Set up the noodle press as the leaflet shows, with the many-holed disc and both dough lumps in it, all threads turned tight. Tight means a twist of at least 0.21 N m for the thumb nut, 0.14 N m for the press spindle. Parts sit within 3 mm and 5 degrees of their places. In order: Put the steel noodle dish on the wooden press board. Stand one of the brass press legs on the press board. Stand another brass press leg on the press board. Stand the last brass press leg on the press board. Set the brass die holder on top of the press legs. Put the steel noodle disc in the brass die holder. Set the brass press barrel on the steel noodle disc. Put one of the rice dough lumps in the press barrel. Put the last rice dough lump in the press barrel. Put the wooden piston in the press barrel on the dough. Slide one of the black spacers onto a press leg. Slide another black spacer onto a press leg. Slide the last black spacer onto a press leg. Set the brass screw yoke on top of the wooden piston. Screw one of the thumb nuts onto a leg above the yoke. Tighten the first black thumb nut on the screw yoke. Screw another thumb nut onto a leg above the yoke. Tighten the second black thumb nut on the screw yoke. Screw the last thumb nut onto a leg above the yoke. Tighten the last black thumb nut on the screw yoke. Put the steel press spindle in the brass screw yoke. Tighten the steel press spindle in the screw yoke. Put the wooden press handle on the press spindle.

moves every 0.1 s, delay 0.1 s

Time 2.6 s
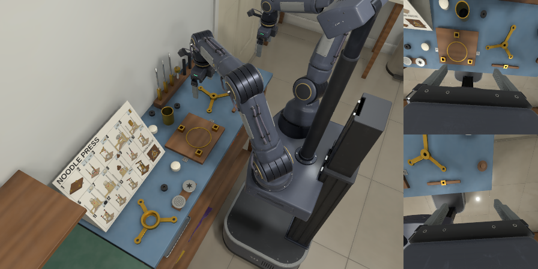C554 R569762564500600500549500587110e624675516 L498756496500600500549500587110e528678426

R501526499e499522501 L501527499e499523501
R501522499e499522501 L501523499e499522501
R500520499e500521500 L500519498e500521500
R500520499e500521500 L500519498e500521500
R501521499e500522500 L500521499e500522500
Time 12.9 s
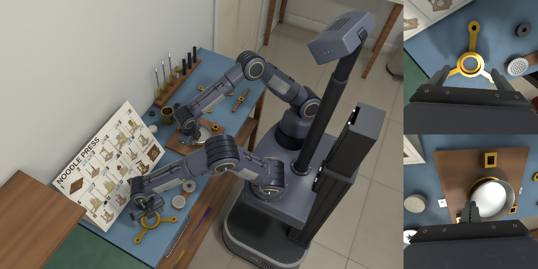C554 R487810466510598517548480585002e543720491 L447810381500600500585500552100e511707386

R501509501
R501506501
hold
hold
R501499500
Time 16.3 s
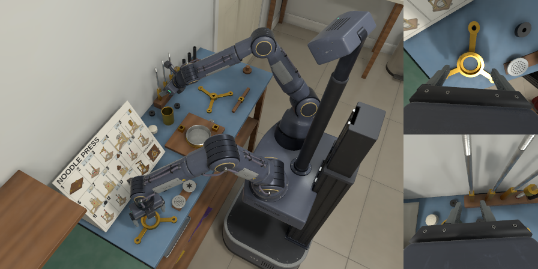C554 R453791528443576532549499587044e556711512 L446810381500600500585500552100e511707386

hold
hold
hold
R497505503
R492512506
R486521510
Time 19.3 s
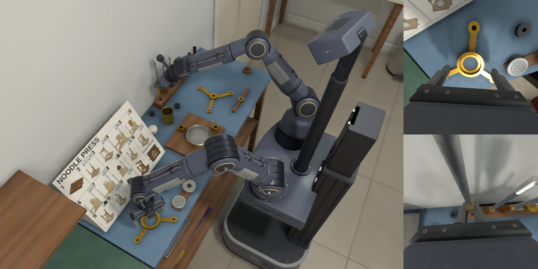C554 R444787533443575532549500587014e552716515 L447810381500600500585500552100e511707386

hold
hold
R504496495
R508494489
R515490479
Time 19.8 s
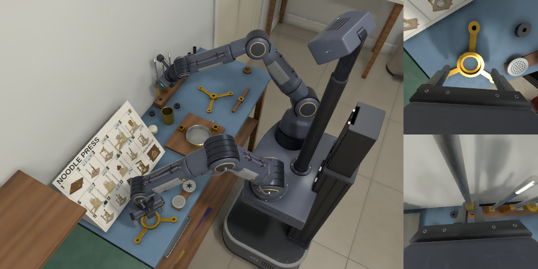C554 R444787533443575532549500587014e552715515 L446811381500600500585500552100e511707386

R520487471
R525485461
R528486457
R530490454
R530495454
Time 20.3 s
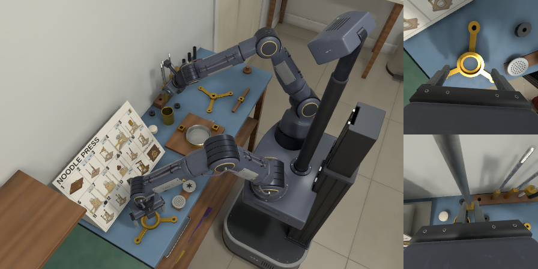C554 R456781514442575532549500587014e562705504 L447811381500600500585500552100e511707386

R530500454e515489481
R530504454500500500500
R529506454
R530507454
R530508453
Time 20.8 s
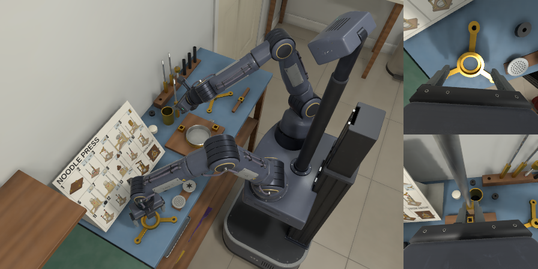C554 R470783490442575532549500587014e569700493 L447810381500600500585500552100e511707386

R530507455
R530508454
R529508455
R527508457
R524506463
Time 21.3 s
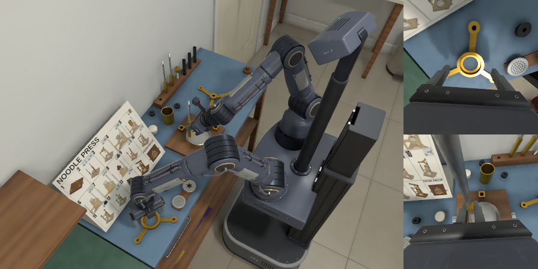C554 R483787468442575532549500587014e573699483 L447810381500600500585500552100e511707386

R518505473
R512503483
R506501493
hold
hold
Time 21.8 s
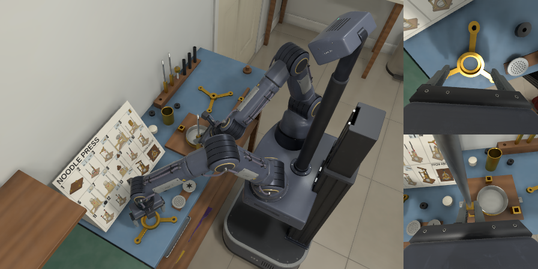C554 R491789456442575532549500587014e575699476 L447810381500600500585500552100e511707386

hold
R501501500
R501504500
R502508500
R502510501
R502510501
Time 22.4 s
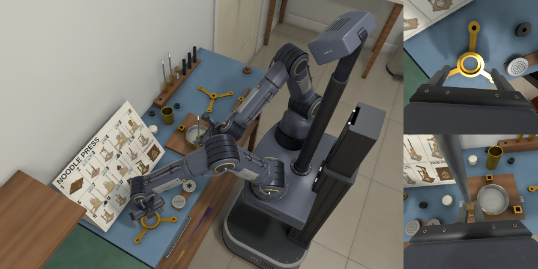C554 R491792455442575532549500587014e574700475 L447811381500600500585500552100e511707386

R501508501
R501506500
R501503500
R502501500
hold
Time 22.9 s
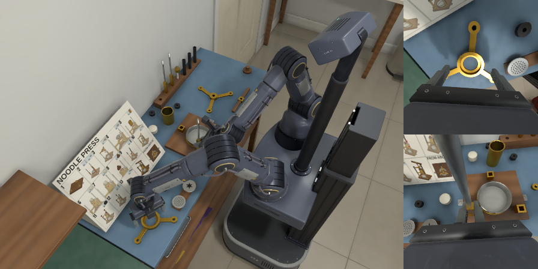C554 R491796456442575532549500587014e573701473 L447811381500600500585500552100e511707386

hold
R501500500
R501502500
R501505500
R502507500
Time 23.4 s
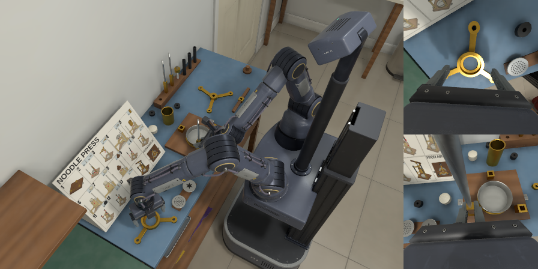C554 R491797456442575532549500587014e572701472 L447810381500600500585500552100e511707386

R502506500
R502504500
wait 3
R501500501500500500526
hold
hold
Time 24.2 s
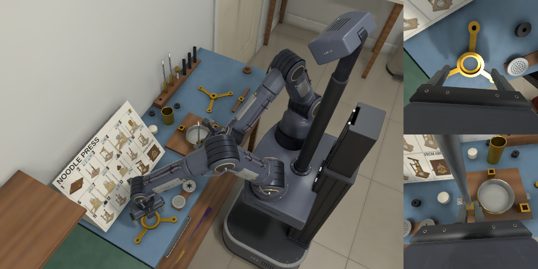C554 R491799456442575532549500587014e571702471 L447810381500600500585500552100e511707386

hold
hold
hold
hold
hold
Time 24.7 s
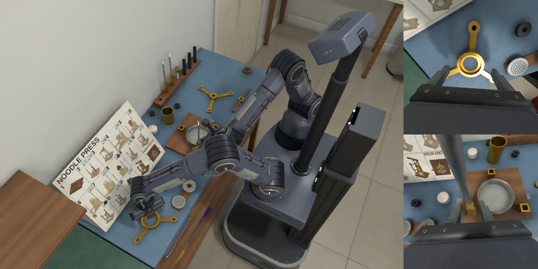C554 R491800456442575532549500587040e571702471 L447811381500600500585500552100e511707386

hold
hold
hold
hold
hold
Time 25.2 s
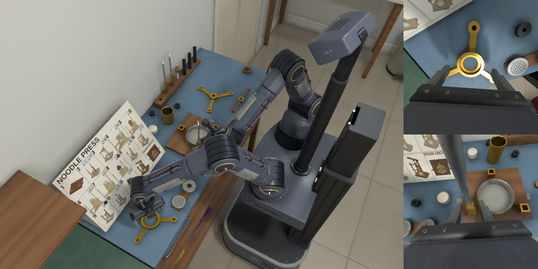C554 R491800456442575532549500587040e571702471 L447810381500600500585500552100e511707386

hold
hold
hold
hold
R504496499
R508491497
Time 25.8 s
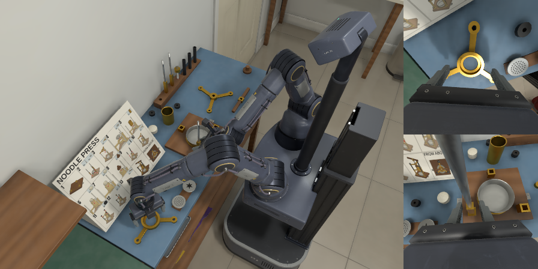C554 R491800456442575532549500587040e571702471 L447810381500600500585500552100e511707386

R514483494
R520478494
R529474497
R537474502
R542479512
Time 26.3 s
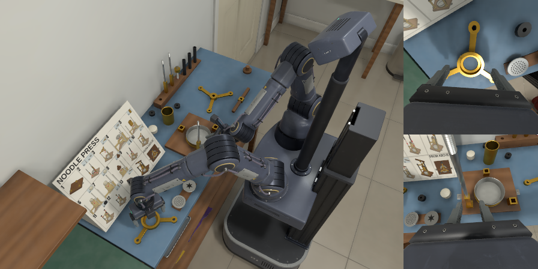C554 R501790453442575532549500587040e579698475 L447811381500600500585500552100e511707386

R542485522500500500504
R534492534
R522497542
R504501547
R489502548
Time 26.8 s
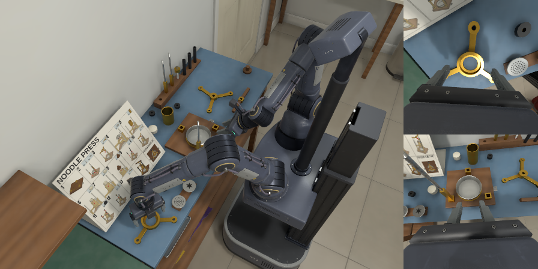C554 R517785468442575532548500588044e595692489 L447810381500600500585500552100e511708386

R477503548
R470504546
R465503545
R463503543
R461503541
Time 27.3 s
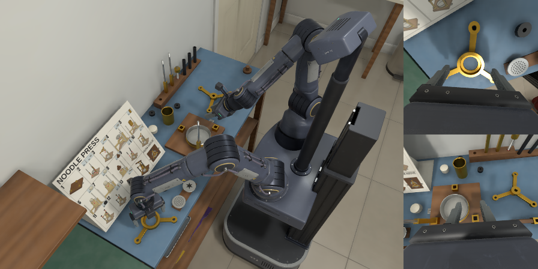C554 R503787492442575532549500587044e593692498 L446811381500600500585500552100e511708386

R460503540
R461503539
R460502540
R461502539
R461503539
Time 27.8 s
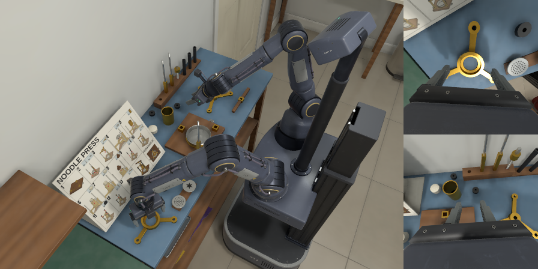C554 R482788513443575532549500587044e579696502 L447811381500600500585500552100e511708386

R463503540
R464502541
R468502541
R474502536
R483501526
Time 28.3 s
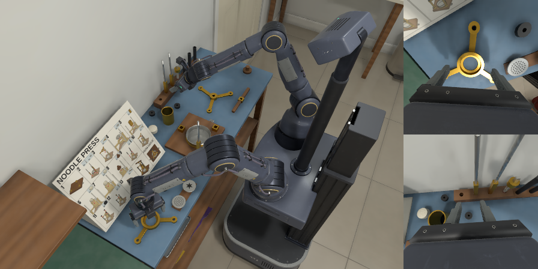C554 R463791534443575532549500587044e565705513 L446811381500600500585500552100e511707386

R489500518
R496499508
R500500503
hold
R501499500
R500500500
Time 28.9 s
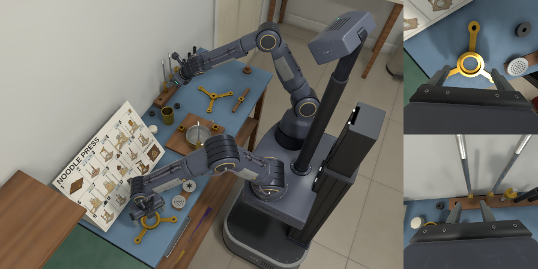C554 R459791541442575532549500587044e562709518 L447810381500600500585500552100e511707386

R497505503
R492512506
R486520510
R483524511
R487519509
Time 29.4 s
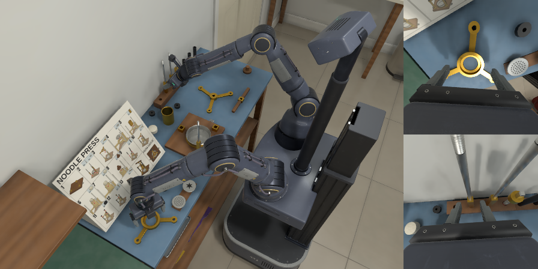C554 R454797543442575532549500587044e557712518 L446811381500600500585500552100e511707386

R492512505
R497504502
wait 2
R502499500500500500460
R502499500500500500460
R501499500500500500460
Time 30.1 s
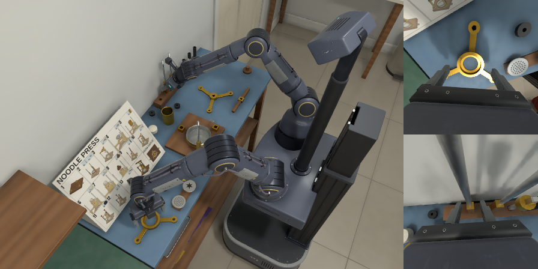C554 R451802545442575532549500587044e552717519 L447810381500600500585500552100e511707386

hold
R501499500500500501460
hold
hold
hold
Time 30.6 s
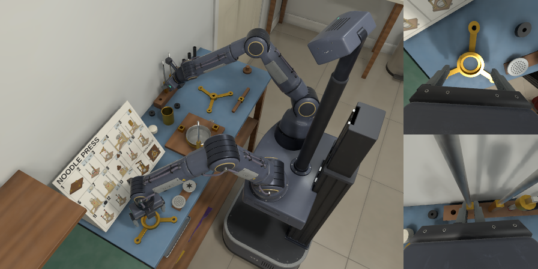C554 R451802545442575532549500587014e552717519 L447810381500600500585500552100e511707386

hold
R501493501
R501485501
R501473501
R502467500
R502470500
R501479500e506497506
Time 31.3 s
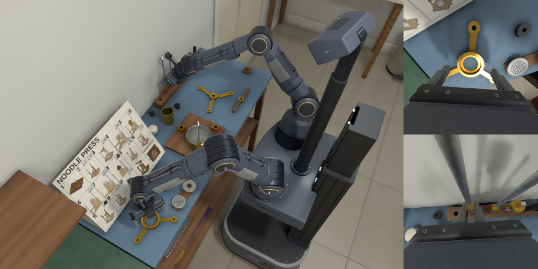C554 R451793545442575532549500587014e556714521 L447810381500600500585500552100e511707386

R501489500
hold
R502498500
hold
hold
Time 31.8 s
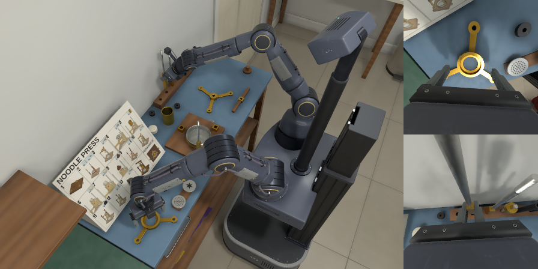C554 R451788545442575532549500587014e558713522 L446811381500600500585500552100e511707386

R501499500
R502498497
R505497491
R509494480
R513492468
R517489458
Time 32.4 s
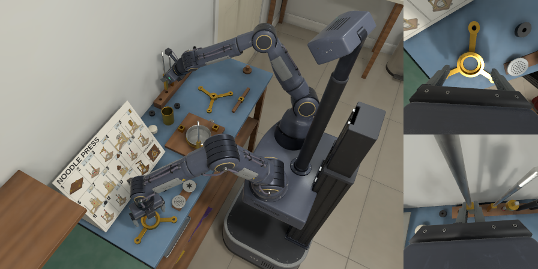C554 R453786540442575532549500587014e560710518 L447810381500600500585500552100e511707386

R520488451
R521488447500501499500
R521491446
R520496447
R520504449
